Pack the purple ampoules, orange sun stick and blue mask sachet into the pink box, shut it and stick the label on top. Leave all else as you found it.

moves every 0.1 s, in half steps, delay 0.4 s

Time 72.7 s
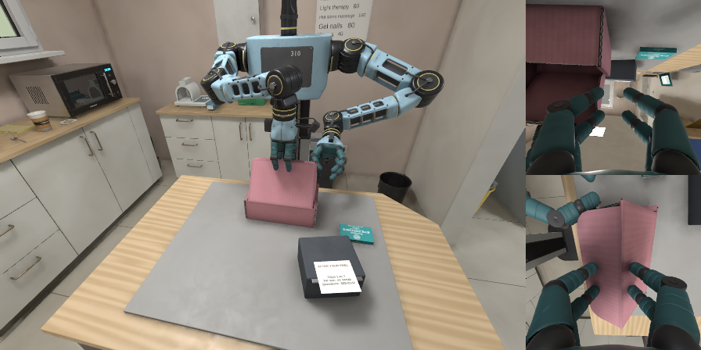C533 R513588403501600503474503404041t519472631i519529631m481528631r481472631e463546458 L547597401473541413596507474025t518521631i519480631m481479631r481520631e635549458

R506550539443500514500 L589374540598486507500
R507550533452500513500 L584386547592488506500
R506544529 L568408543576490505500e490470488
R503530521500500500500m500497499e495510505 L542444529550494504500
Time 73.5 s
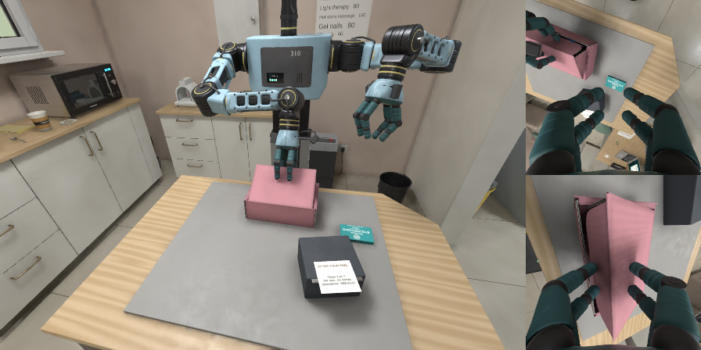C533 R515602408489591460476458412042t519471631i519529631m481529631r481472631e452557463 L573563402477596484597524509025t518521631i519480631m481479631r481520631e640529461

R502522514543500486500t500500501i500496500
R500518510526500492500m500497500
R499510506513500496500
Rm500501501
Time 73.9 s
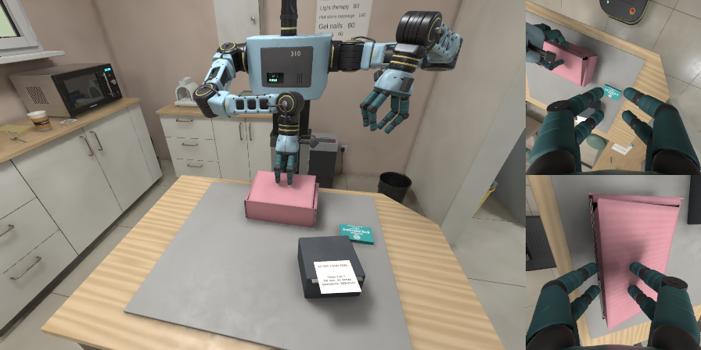C533 R515605411495599485474484405040t519472630i519529631m481528631r481472631e455557462 L575562403477597491596524511025t518521631i519480631m481479631r481520631e639529461

Rm500502501
hold
Rm500502500
hold
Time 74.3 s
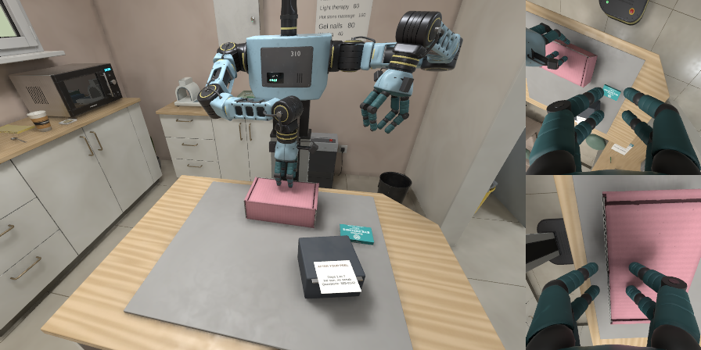C533 R516608412500600500474500403039t519472631i519528631m481525631r481472631e457558462 L575562403478597491597523511025t518521631i519480631m481479631r481520631e639529461

Rm500502500
R498488502i500500499m500502500
R498468502i500501500
R498450502
R497442504m500500501
R497454504i500501500m500499500
R499472504i500501500m500499500
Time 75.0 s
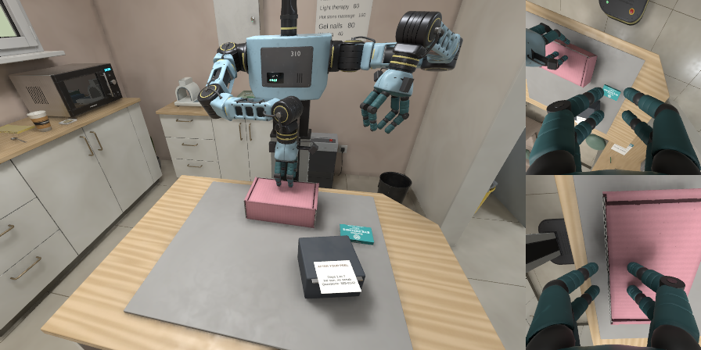C533 R516607412500600500474500403037t519472631i519526631m481528631r481472631e457557462 L575562403478597491597523511025t518521631i519480631m481479631r481520631e639529461

hold
hold
R498498502
hold
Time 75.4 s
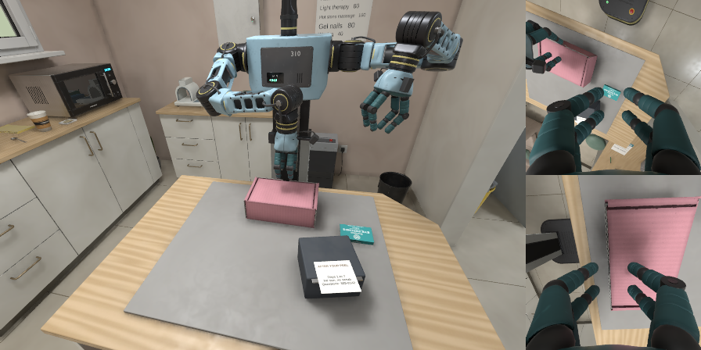C533 R516599412500600500474500403038t519472631i519527631m481528631r481472631e457554461 L575562403478597491597523511025t518521631i519480631m481479631r481520631e639529461

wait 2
B501504496
B504512488
B509524477
B513535467
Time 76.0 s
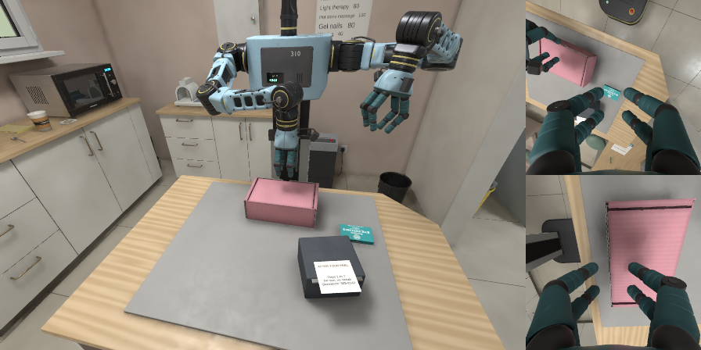C533 R516598412500600500474500403039t519472631i519528631m481528631r481472631e457554461 L575562403478597491597523511025t518521631i519480631m481479631r481520631e639529461

B517544458
B519550452
B521554448
B522556446
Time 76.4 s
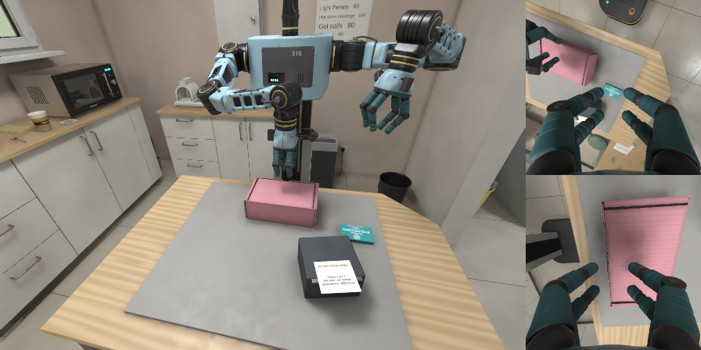C533 R515598410500600500470500405039t519472631i519528631m481528631r481472631e461554460 L574561398478597491597523507025t518521631i519480631m481479631r481520631e643529449

B522554447
B520550451
B517544457
B514537465
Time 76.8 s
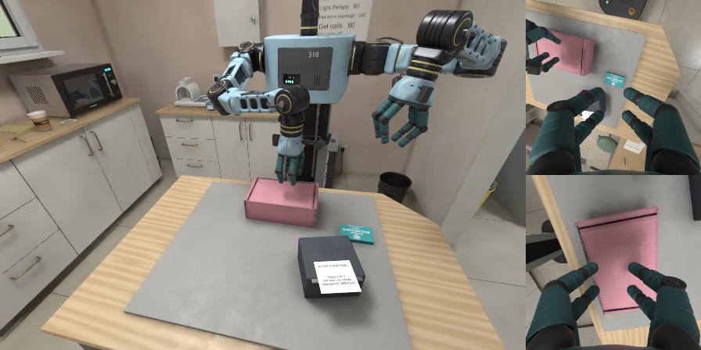C533 R518598399500600500457500410039t519472631i519528631m481528631r481472631e471554457 L575562379476597495597523494025t518521631i519480631m481479631r481520631e649529420

B510526475
B505514486
L497496508
hold
